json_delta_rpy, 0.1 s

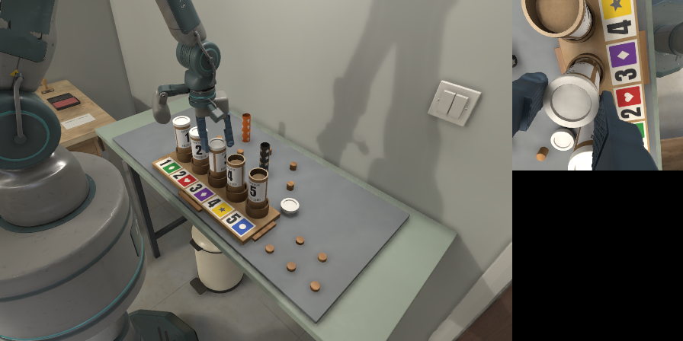R 397 124 162, 2 0 -100, -99 15 -2, 50. Base. Camera 191 -571 667, 35 69 -63, 90 -43 3

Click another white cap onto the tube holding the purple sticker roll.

{"arm": {"position": {"x": 0.6, "y": 0.1, "z": 3.9}, "rotation": {"roll": -0.1, "pitch": -0.5, "yaw": 0.0}, "grip": 0.45}}
